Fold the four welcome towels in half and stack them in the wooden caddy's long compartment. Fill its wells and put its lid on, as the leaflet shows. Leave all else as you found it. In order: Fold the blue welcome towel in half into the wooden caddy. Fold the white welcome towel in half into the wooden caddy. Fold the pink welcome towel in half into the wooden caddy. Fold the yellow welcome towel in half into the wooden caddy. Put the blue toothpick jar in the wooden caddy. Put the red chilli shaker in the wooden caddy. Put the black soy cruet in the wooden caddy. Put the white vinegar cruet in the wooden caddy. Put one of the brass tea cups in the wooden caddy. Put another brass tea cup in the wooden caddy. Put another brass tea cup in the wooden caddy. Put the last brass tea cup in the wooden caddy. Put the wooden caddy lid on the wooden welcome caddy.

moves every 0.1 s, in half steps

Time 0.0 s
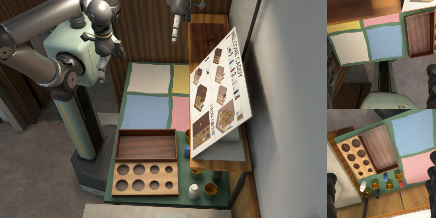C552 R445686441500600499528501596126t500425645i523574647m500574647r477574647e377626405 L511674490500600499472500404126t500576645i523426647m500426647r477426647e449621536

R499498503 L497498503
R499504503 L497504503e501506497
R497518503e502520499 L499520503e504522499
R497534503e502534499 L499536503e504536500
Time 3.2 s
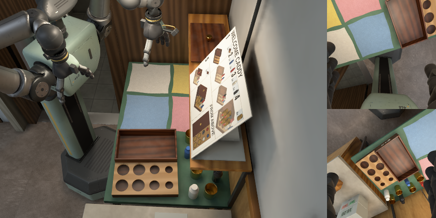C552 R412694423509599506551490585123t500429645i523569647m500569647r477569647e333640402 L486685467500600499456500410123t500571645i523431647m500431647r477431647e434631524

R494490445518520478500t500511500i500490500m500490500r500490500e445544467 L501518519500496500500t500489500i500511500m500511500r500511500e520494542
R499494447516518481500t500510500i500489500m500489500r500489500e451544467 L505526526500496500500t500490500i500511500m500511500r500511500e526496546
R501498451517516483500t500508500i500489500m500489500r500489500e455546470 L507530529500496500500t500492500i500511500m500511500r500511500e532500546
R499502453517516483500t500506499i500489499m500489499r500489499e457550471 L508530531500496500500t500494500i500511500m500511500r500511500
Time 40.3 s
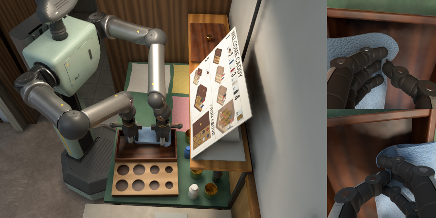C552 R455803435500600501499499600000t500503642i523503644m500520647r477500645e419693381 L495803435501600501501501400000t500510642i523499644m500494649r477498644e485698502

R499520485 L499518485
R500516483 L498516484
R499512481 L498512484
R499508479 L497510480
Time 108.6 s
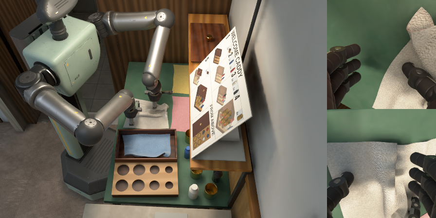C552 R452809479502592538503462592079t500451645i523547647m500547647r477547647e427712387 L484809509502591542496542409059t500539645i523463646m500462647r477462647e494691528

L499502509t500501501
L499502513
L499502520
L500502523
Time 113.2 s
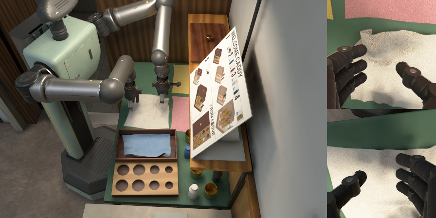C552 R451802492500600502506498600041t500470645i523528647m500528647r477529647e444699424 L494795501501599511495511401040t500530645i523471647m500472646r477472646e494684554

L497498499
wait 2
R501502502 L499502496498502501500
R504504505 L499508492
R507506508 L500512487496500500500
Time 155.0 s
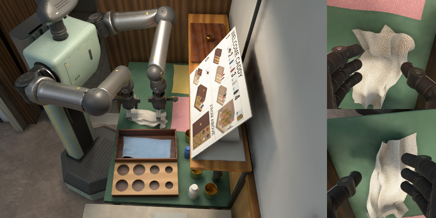C552 R451797475501600510504490599055t500462645i523536646m500536647r477535647e435691404 L490797476500600510496510401055t500537645i523465647m500465647r477464646e495691534

R496488534513500500500 L498488529513502500500
R494490541513500500500 L498490535513502500500
R496492546513500500500 L496492540513500500500
R495492549512500498500 L497494542512500498500
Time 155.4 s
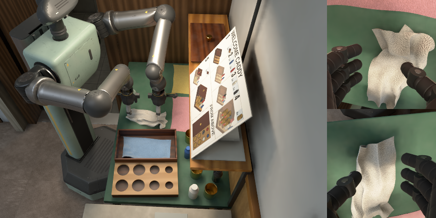C552 R450795484501598519504481598055t500462645i523536646m500536647r477535647e436693404 L489795484501598519495519402055t500537645i523465647m500465647r477464646e495688534

R495494549510500498500 L498494541510500498500e493478498
R494496545509500501500 L497496537511500500500e490470495
R496498536508500499500 L497498531508500499500e492480496
R497498525506500500500 L497498520506500500500
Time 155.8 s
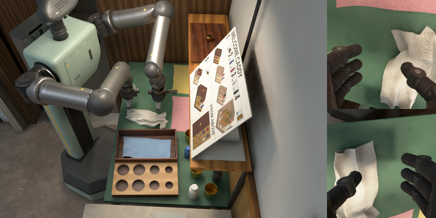C552 R449794493502597525504475597055t500462645i523536646m500536647r477535647e438695407 L489794492501597525496525403055t500537645i523465647m500465647r477464646e493684534

R498498511 L498498511
hold
hold
hold
R496502501504500499500 L500500500502500499500
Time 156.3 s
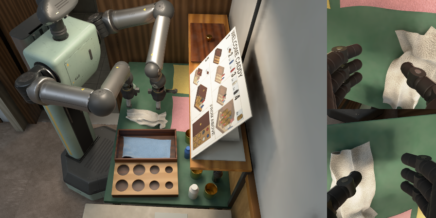C552 R449794494501597526504474597055t500462645i523536646m500536647r477535647e438696408 L489794493501597526496526404055t500537645i523465647m500465647r477464646e493683534

R493504505508500499500 L504504500506500500500
R492508507512500498500 L508508504513500500500
R492512507515500499500 L512512504516500498500
R491516510519500499500e487532464 L512516504520500497500
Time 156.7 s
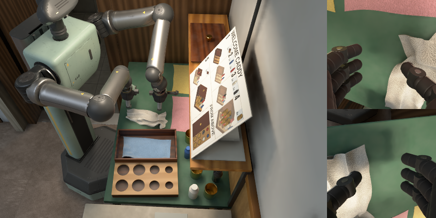C552 R448796496502594533504467594055t500462645i523536646m500536647r477535647e437701404 L491796494501594534496534406055t500537645i523465647m500465647r477464646e493685528

R493520509523500498500 L510520503521500499500e483512432
R494522507523500498500 L507520502521500499500e476508426
R494522502521500499500 L504520500520500497500e478518431
R496524500512500498500 L501522502512500498500e488524456
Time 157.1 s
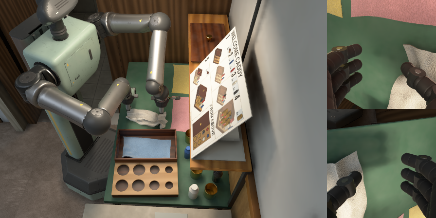C552 R447801498502588548504452588055t500462645i523536646m500536647r477535647e433710395 L494801494502588548496548412055t500537645i523465647m500465647r477464646e489688514

R498526501 L499524503
R500526504 L499520503500500500500
R500522504 L499518503
R500516500 L498514501
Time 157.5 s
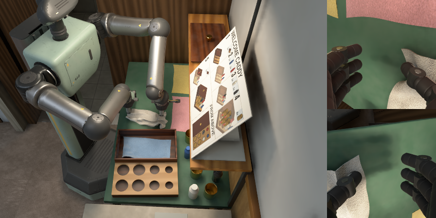C552 R447806498503587550504450587055t500462645i523536646m500536647r477535647e432715394 L494806495502587550497550413055t500537645i523465647m500465647r477464646e488692511

R497512499 L498510501
hold
R498500501
L498498501
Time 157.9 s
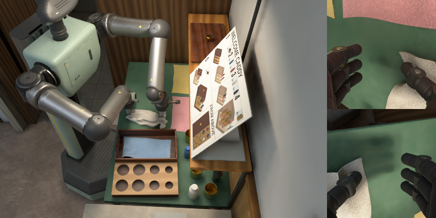C552 R447808498503587550503450587055t500462645i523536646m500536647r477535647e432716394 L494807495502587550497550413055t500537645i523465647m500465647r477464646e489693511

hold
hold
R498502501 L498500501
hold
R498502501 L498502501
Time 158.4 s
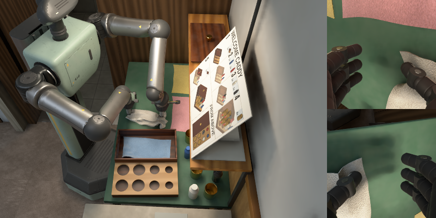C552 R447808498503587550503450587055t500462645i523536646m500536647r477535647e432716394 L494807494502587550497550413055t500537645i523465647m500465647r477464646e489693511

R498502501 L498502501
R498504501 L498502501
R500504500 L498502501
hold
L498502501
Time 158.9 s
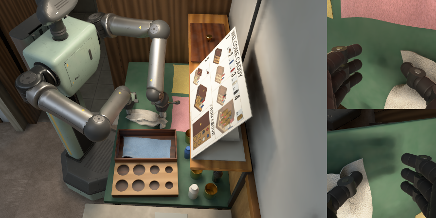C552 R447809498503587549504451587054t500464645i523536646m500536647r477535647e433717394 L494808494502587550497550413054t500537645i523465647m500465647r477464646e489693510

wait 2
R499502503502500499500
Rt500498501
Lt500502500
L498498501
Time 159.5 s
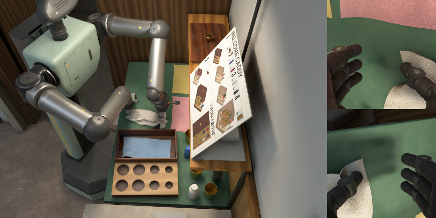C552 R447809498503587550504450587054t500464645i523536646m500536647r477535647e432717394 L494808494502587550497550413054t500536645i523465647m500465647r477464646e489694510

L499492503t500503501
Rt500497500 L499488503
L497492499t500501500
L497496493t500499500
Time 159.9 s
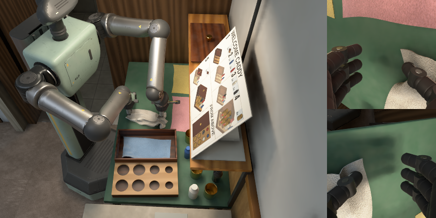C552 R447809498503587549504450587055t500463645i523536646m500536647r477535647e432717394 L494807494502587550497550413056t500539645i523465647m500465647r477464646e488693511

L496498489
Rt500497501 L496500489
L498504494
L499508498
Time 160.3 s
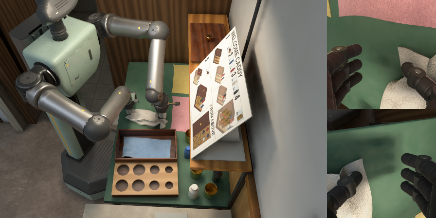C552 R447809498503587550504450587055t500463645i523536646m500536647r477535647e432717394 L493807492502587550497550413055t500538645i523465647m500465647r477464646e488693509

L498506501
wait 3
L499502503t500501500
R498502501
hold
Rt500496501
Lt500502500
hold
hold
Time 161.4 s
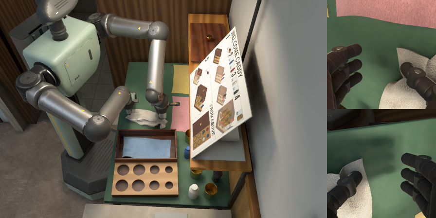C552 R447809498503587550503450587055t500463645i523536646m500536647r477535647e432717394 L493808492502587549497549413054t500537645i523465647m500465647r477464646e488694509

R498502501t500496500
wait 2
R499502503 L500500504t500502501
R498502505 L499500509
R497502510 L500502513t500502501
R497502514 L503502518
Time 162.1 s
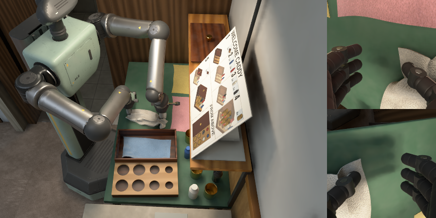C552 R447809499503587550503450587057t500460645i523536646m500536647r477535647e433717395 L493808492502587549496549413057t500539645i523465647m500465647r477464646e488694510

R497504520t500498500 L505504524
R495504526t500500501 L508504527
R494502530t500502501 L507502529t500499500
R496502529503500501500t500503501 L508502531
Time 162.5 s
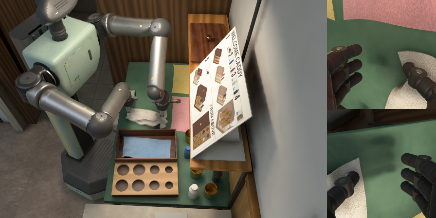C552 R446808502503587549503451587059t500459645i523536646m500536647r477535647e435717398 L495808497502587549496549413057t500540645i523465647m500465647r477464646e490693513

R498502529t500504500 L508502531t500498500
R497502525 L506502528t500498500
R497502525t500503500 L505502526t500498500
R498500522 L505500526t500497500
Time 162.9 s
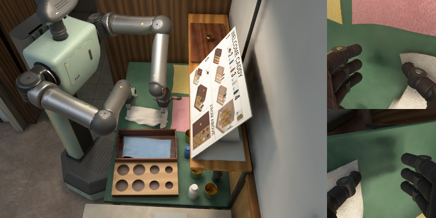C552 R446809508503587550503450587056t500462645i523536646m500536647r477535647e437719402 L496808502502587549496549413056t500539645i523465647m500465647r477464646e491692517

R497500520 L506500528
R497500520 L505500526
R497500520 L502500523t500499500
R497500520 L502500523
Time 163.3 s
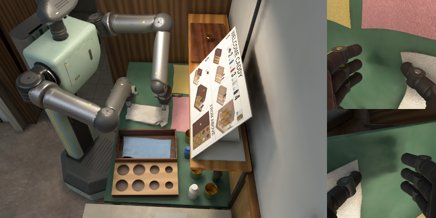C552 R446809512503587550504450587056t500462645i523536646m500536647r477535647e439720406 L497808507502587549496550413055t500537645i523465647m500465647r477464646e492692521

R497502520t500501499 L502500523
R498502522 L502500523
R498502522 L501500525
R498500522t500501500 L501502525
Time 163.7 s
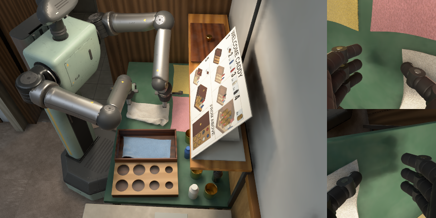C552 R446809516503587549504450587055t500463644i523536646m500536647r477535647e440720410 L498808512502587549496550413055t500537645i523465647m500465647r477464646e493691525

R498500522 L500502523
R498502522 L498500524
R499502520 L499500526t500501500
R499502520 L501502525
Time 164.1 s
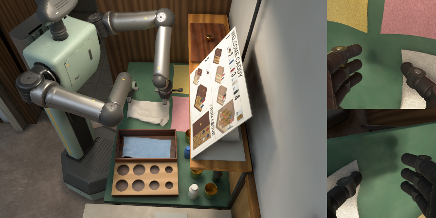C552 R446809520503587549503450587055t500463644i523536646m500536647r477535647e442721414 L498808517502587549496549413055t500537645i523465647m500465647r477464646e494690529

R499502520t500501501 L500502523
R499502520 L498502522
R500502517 L499502520
R500502511 L499502515
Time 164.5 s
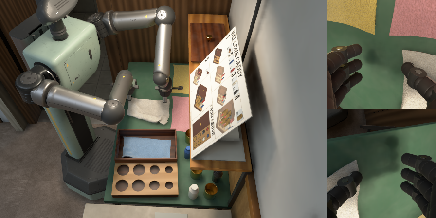C552 R446809524503587549503451587055t500463645i523536646m500536647r477535647e443722417 L498808520502587549496549413056t500538645i523465647m500465647r477464646e495690532

R498502507 L498502511t500499500
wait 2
Rt500500501
Lt500499500
R499498503 L499498503
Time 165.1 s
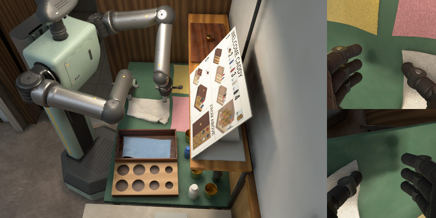C552 R446809524503587549503451587055t500463645i523536646m500536647r477535647e443722418 L498808521502587549496549413056t500538645i523465647m500465647r477464646e495690533

R499492503504500500500 L499490503
R498482501506502500500t500500499 L498480501t500499500
R499472496506504500500t500500499 L497470499
R500470494508504499500 L497464497499500498500
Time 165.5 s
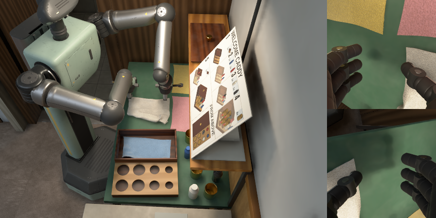C552 R446805524504585553505447585055t500463645i523536646m500536647r477535647e442721415 L498804522502587549497549413055t500537645i523465647m500465647r477464646e494687534

R500478494510504498500 L497464497496500500500
R507488491510506498500 L497468493492500501500
R517494487510506498500 L499470485487500500500
R527496481512506498500 L500472477485500501500
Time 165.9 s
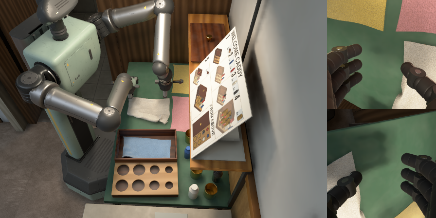C552 R449802522507581559508441580055t500463645i523536646m500536647r477535647e440723409 L498797519502590543496543410055t500537645i523465647m500465647r477464646e493682540

R533496475512508498500e477512457 L498474471485500501500
R538498471512508498500e477508455 L497476463485500501500
R541498472512506498500 L497478458485500499500
R543498471512506498500 L498480456483500500500
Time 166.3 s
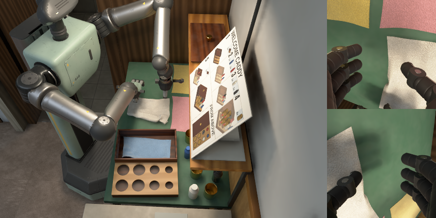C552 R458802517511575565511434574055t500463645i523536646m500536647r477535647e435725400 L498792511502595532496532405055t500537645i523465647m500465647r477464646e492678544

R543498471512508498500 L498480454484500502500
R540500474512508498500 L498480454484500502500
R532500477512506498500 L498480454485500501500
R525500482510506498500 L496480456485500499500e496490501
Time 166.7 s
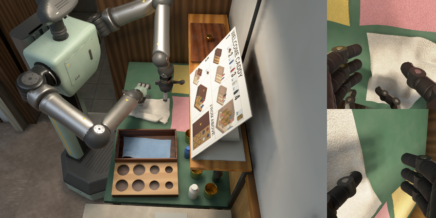C552 R467802512515569571514427567055t500463645i523536646m500536647r477535647e430729393 L498788501501598521496521402055t500537645i523465647m500465647r477464646e492677547

R518498487510506498500 L495480459485500499500
R510500492 L495480463487500500500
R507506495504502499500 L497480463488500502500
R507508495504502499500 L497480465488500502500
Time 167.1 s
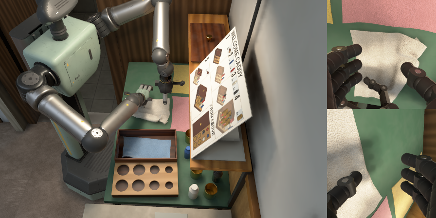C552 R470803510518566573516425564055t500463645i523536646m500536647r477535647e428732391 L498784492500599511496511401055t500537645i523465647m500465647r477464646e491675547

R507512495 L495478463487500500500
R503512497502502499500 L496480465489500500500
R499512498502502499500 L495484470491500499500
R499510498 L496486474492500501500
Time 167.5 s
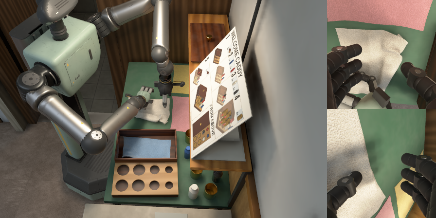C552 R471806509519564574516424562055t500463645i523536646m500536647r477535647e426735390 L497781485500600503495503400055t500537645i523465647m500465647r477464646e491674548

R499506498502500499500 L497490482494500500500
R498504501 L498494490
R498502501 L496496495
hold
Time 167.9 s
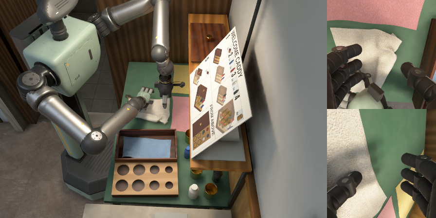C552 R471806509519564575516423562055t500463645i523536646m500536647r477535647e426736390 L497780482500600501496501400055t500537645i523465647m500465647r477464646e491674548

hold
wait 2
R497502499
R497504499
R498504501
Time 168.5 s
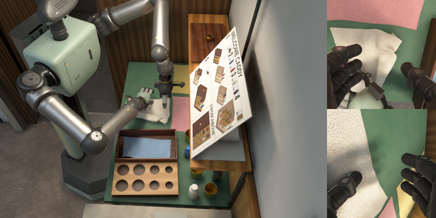C552 R471807509519564575516423562055t500463645i523536646m500536647r477535647e426736390 L497780483500600501495501400055t500537645i523465647m500465647r477464646e490674548

R498504501
hold
R498504501
hold
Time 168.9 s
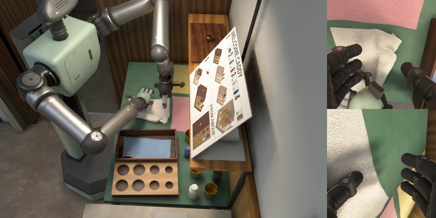C552 R471808509519564575516423562053t500465644i523536646m500536647r477535647e426736391 L497780482500600501495501400055t500537645i523465647m500465647r477464646e491674548

Rt500497501
hold
Rt500496501
hold
Rt500495501
R498502505
R497502510t500494501
R497502516
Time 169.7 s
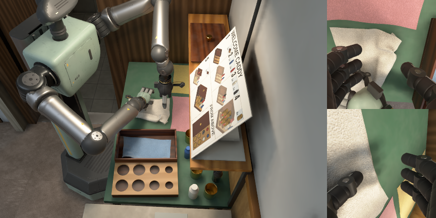C552 R471808510519564574516423562054t500464645i523536646m500536647r477535647e426736391 L497780482500600501495501400055t500537645i523465647m500465647r477464646e491674548

R496502523t500494501
R493502528
R493502533
R494502536
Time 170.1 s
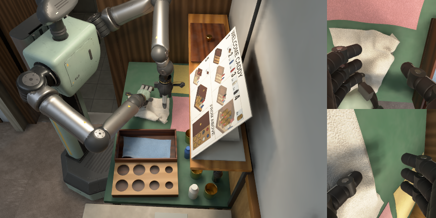C552 R470807515519564574516423562055t500463645i523536646m500536647r477535647e428737394 L497780482500600501495501400055t500537645i523465647m500465647r477464646e491674548

R494502536t500495501
R494502536
R496502536
R496502536
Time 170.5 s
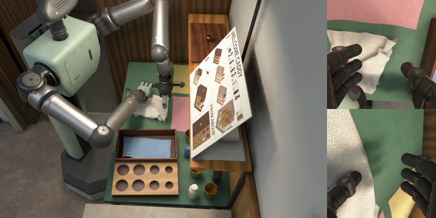C552 R470807522519564574516424562056t500462645i523536646m500536647r477535647e431739399 L497780482500600501495501400055t500537645i523465647m500465647r477464646e491674548

R494502536t500496500
R494502536
R496502534
R496502534t500497500
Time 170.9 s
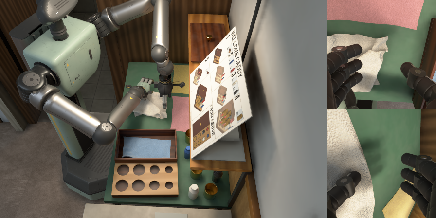C552 R469807528519564574516423562057t500461645i523536646m500536647r477535647e433740404 L497780482500600501495501400055t500537645i523465647m500465647r477464646e491674548

R496502536
R496502536
R496502536t500498500
R496502536
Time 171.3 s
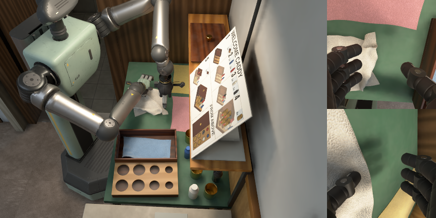C552 R469807535519564574516423562056t500461645i523536646m500536647r477535647e435742410 L497780483500600501495501400055t500537645i523465647m500465647r477464646e490674548

R496500534t500499501
R497500531
R498500529
R498502524t500499501
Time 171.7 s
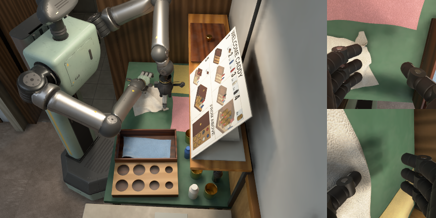C552 R469807541519564574516423562056t500462645i523536646m500536647r477535647e437743415 L497780483500600501495501400055t500537645i523465647m500465647r477464646e490674548

R498502518
R498500511t500499500
hold
R497500503t500499500
